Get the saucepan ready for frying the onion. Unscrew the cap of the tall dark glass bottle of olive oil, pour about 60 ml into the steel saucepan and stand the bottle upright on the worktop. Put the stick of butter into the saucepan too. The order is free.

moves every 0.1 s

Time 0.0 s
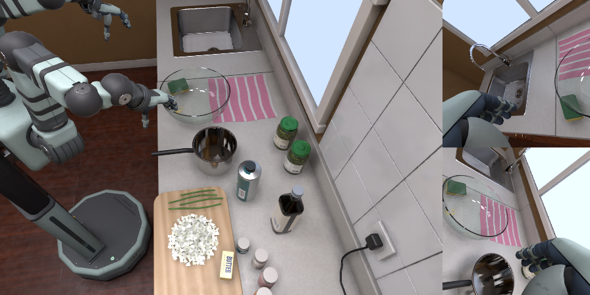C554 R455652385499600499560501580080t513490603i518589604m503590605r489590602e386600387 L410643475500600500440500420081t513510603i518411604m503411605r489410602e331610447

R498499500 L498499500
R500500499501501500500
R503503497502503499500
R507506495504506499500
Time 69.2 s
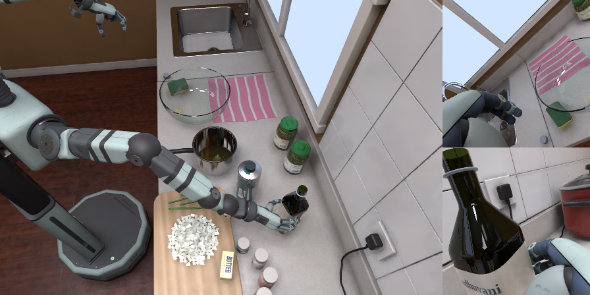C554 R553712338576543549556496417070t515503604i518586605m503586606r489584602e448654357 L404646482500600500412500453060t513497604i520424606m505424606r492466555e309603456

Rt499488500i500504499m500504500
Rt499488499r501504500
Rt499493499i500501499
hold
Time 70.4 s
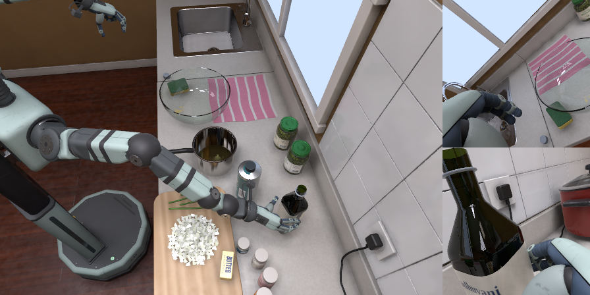C554 R553712338576543549556496417080t513489603i517589604m503590606r490590602e448654357 L404646482500600500412500453060t513497604i520424606m505424606r492466555e310603456

hold
R498498500
R496497499
R493495497
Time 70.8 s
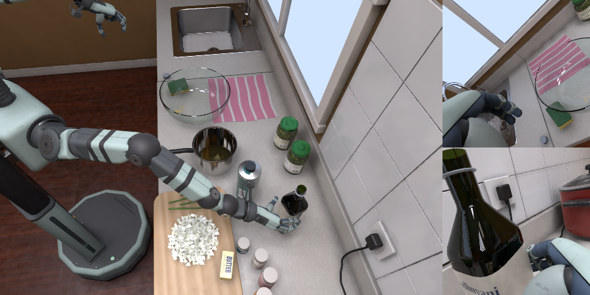C554 R553712338576543549556496417080t513489603i518589604m503590606r490590602e448654357 L404646482500600500412500453060t513497604i520424606m505424606r492466555e310603456

R489492494i500502499
R485489492
R481488488499499501500i500502499
R478487486497498502500i500502499
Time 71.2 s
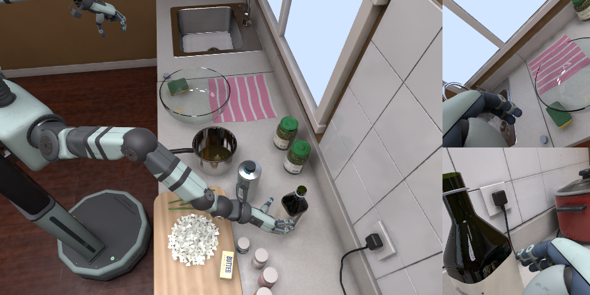C554 R547708334575544550557496418080t513489603i518587605m503590606r490590602e446648357 L403646482500600500412500453060t513497604i520424606m505424606r492466555e309603456

R476488484494496503500
R476490483492494505500
R476493483489491508500
R477496483486489509500
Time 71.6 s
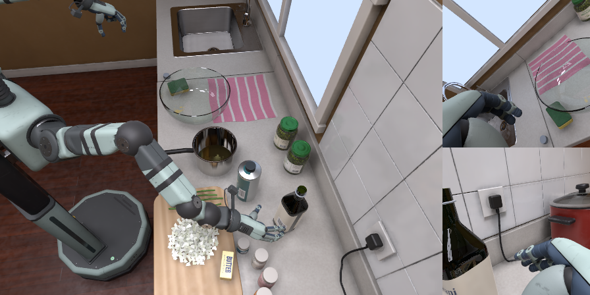C554 R538704328569553550562492422080t513489603i518586605m503590606r490590602e444643358 L404646482500600500412500453060t513497604i520424606m505424606r492466555e310603455

R477497483484488510500
R477498483483487511500
R477498483483487511500
R477498483483487511500
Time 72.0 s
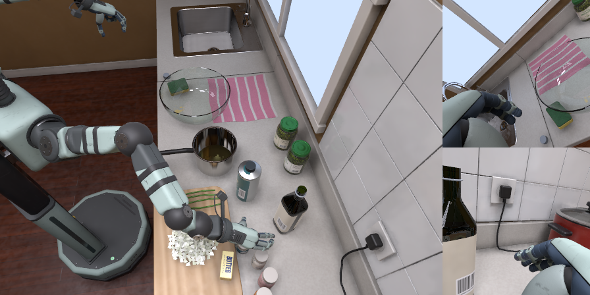C554 R526704319546577544579486441080t513489603i518586605m503590606r490590602e444644357 L404646482500600500412500453060t513497604i520424606m505424606r492466555e310603456

R477498484482487511500
R477499484482487511500
R478499484483488512500
R478499484483488511500e503508496
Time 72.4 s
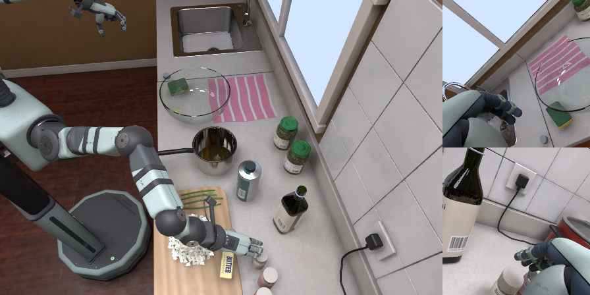C554 R516704311524593528591488461080t513489603i518586605m503590606r490590602e444645356 L404646482500600500412500453060t513497604i520424606m505424606r492466555e310603456

R478499485484488511500
R479499486485488510500
R482499488487490508500
R485499490489492507500
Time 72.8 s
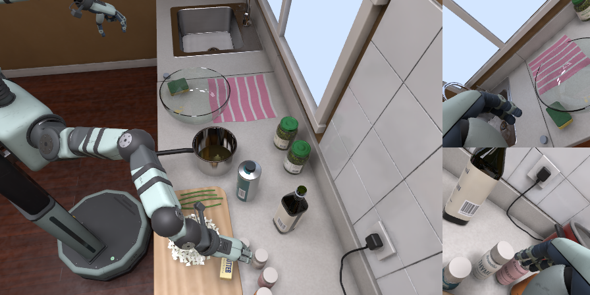C554 R508705305508599510597495478080t513489603i518586605m503590606r490590602e445647355 L404646482500600500412500453060t513497604i520424606m505424606r492466555e310603456

R489499493492495505500
R492499496495497503500
hold
hold
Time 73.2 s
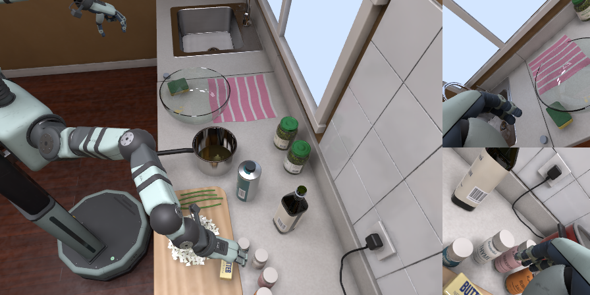C554 R504704302500600500599500485080t513489603i518586605m503590606r490590602e445648356 L404646482500600500412500453060t513497604i520424606m505424606r492466555e310603456

hold
hold
hold
R499500500
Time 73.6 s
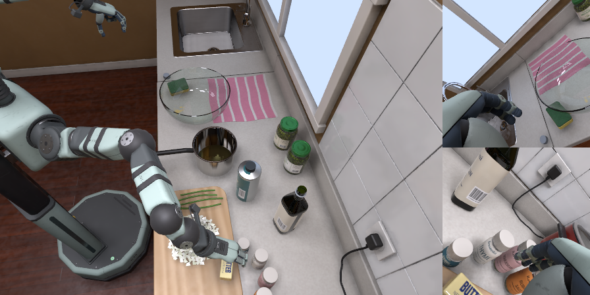C554 R504704302500600500599500485080t513489603i518586605m503590606r490590602e445648356 L404646482500600500412500453060t513497604i520424606m505424606r492466555e310603456

hold
hold
hold
R498504500t500504501i500498500m500496500r500496500
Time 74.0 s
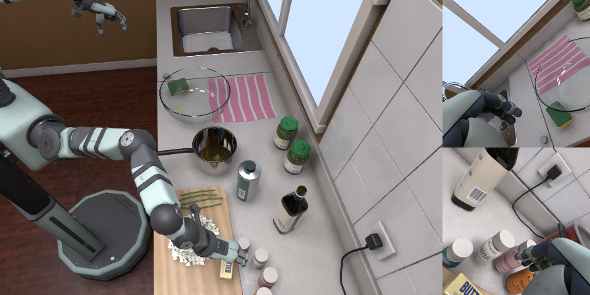C554 R504705302500600500599500485080t513489603i518586605m503590606r490590602e446648356 L404646482500600500412500453060t513497604i520424606m505424606r492466555e310603456

R498510500500499500500t500507502i500495500m500493500r500493500
R499518500t500510501i500492500m500490500r500490500
R499526500500499500500t500507501i500494499m500489500r500489500
R499532500t500504500m500496500r500495500
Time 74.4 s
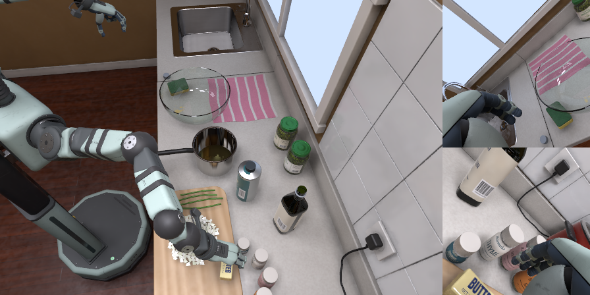C554 R504713302500600500599500487067t513498605i518576607m503580606r490580602e447651356 L403646482500600500412500453060t513497604i520424606m505424606r492466555e310603456

R498535500500499500500t500503500i500502499m500496500r500495500
R498532500t500503500i500500499m500497500
R498528500t500503500i500499500
R498522500i500499500m500499500
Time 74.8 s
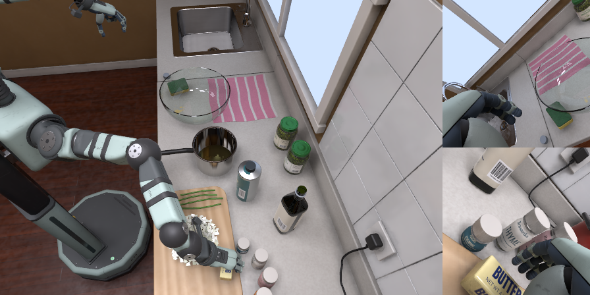C554 R504728302500600500599500488062t513501605i518576605m503575606r490576602e448657355 L404646482500600500412500453060t513497604i520424606m505424606r492466555e310603456

R498515500t500513500i500493500m500496499
R499510500t500501500i500499500m500500499
R499506500t500505500i500497500m500498500
Rt500495499i500503500m500502500
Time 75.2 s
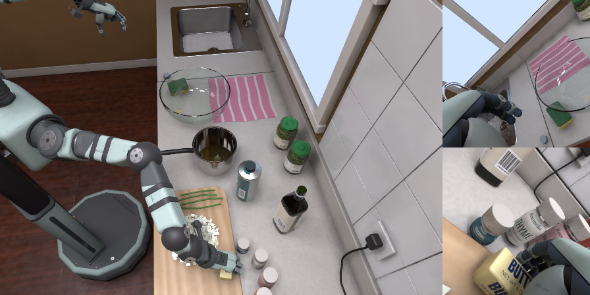C554 R504733302500600500599500487054t513507605i518573605m503574605r490576602e448659354 L404646482500600500412500453060t513497604i520424606m505424606r492466555e310603456

hold
R498499500
hold
Rt500503500i500499500m500498500r500498500
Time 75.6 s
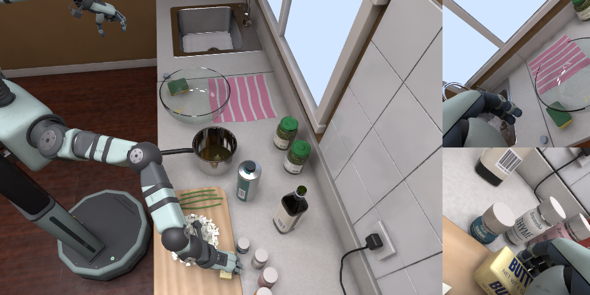C554 R504733302500600500599500487059t513503604i518574605m503575605r490576602e448659354 L404646482500600500412500453060t513497604i520424606m505424606r492466555e310603456

Rt500507500i500495500m500494500r500495500
Rt500510500i500492500m500491500r500492500
Rt500511500i500489500m500489500r500490500
Rt500501500i500496500m500495500r500494500
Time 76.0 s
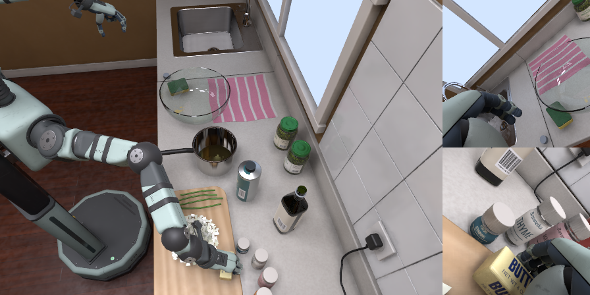C554 R504733302500600500599500487042t513512604i518567606m503567605r490568602e448659354 L404646482500600500412500453060t513497604i520424606m505424606r492466555e310603456

Rt500505500i500498500m500499500r500495500
Rt500499500i500498500m500499500r500499500
Rt500504500i500495500m500495500r500496500
Rt500504500
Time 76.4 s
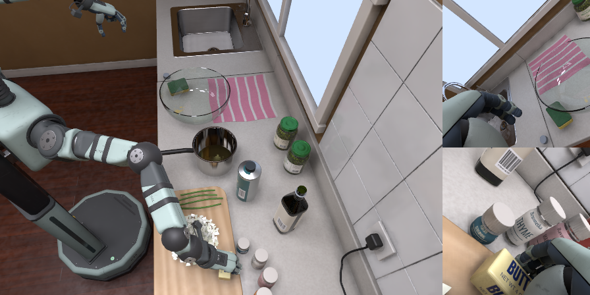C554 R504733302500600500599500487037t513514604i518564606m503564605r490564602e448659354 L404646482500600500412500453060t513497604i520424606m505424606r492466555e310603456

Rt500501500i500499500m500499500r500496500
Rt500505499i500497499m500499499r500494500
Rt500509499i500495499m500498499
hold
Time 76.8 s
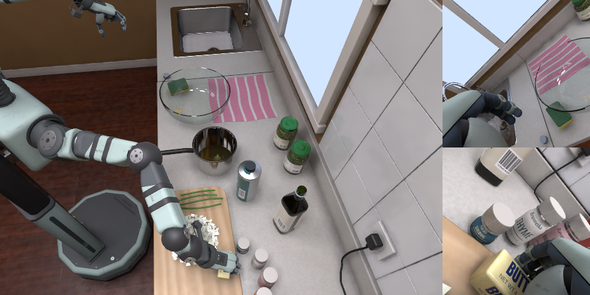C554 R504733302500600500599500487036t513514604i518562605m503562605r490561603e448659354 L404646482500600500412500453060t513497604i520424606m505424606r492466555e310603456

Rr500497499
hold
hold
R498494500r500498499
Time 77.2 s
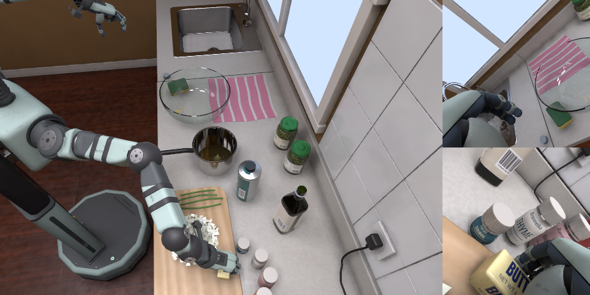C554 R504733302500600500599500487035t513514605i518562605m503562605r489561602e448659354 L404646482500600500412500453060t513497604i520424606m505424606r492466555e310603456

R498487500
R498478503
R497471508r500499500
R497466517500500501500i500495499
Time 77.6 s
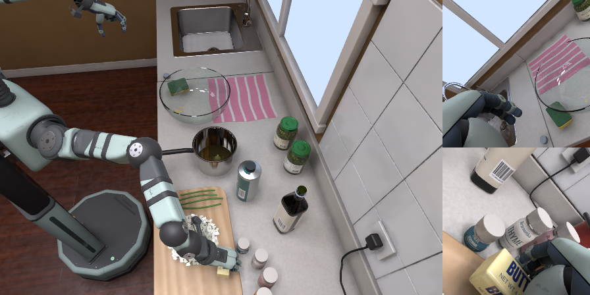C554 R504725304500600500599500487035t513515605i518562605m503562605r489562602e448655357 L404646481500600500412500453060t513497604i520424606m505424606r492466555e310603456

R496464526500500502500
R494466535500500503500
R493469541501500504500e496477536
R493470544501500504500e492475537
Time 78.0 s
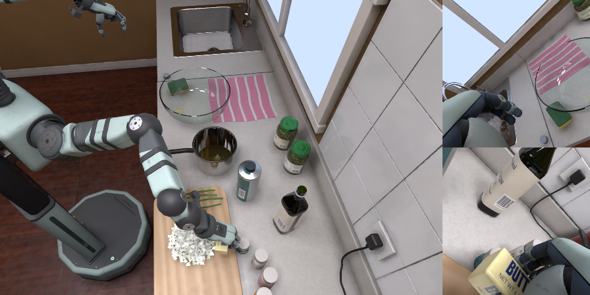C554 R502711319496600500599504487035t513515605i518562605m503562605r489562602e448646371 L404646482500600500412500453060t513497604i520424606m505424606r492466555e310603456

R493470545501499504500e487473537
R493471545500499504500e484473535
R493471545500500504500e480472532
R493472546501500504500e480478531
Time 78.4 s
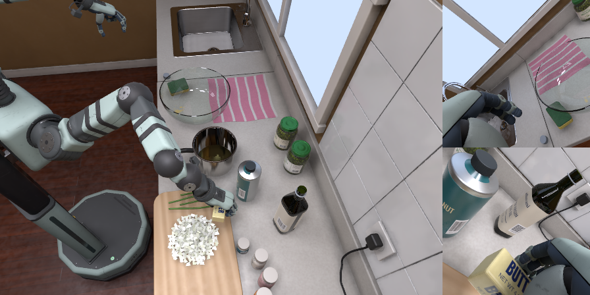C554 R500700336491600501599509488035t513515605i518562605m503562605r489562602e441634387 L404646482500600500412500453060t513497604i520424606m505424606r492466555e310603456

R493475547501500504500
R493482548501500504500
R493489549500500504500
R492496551500500504500
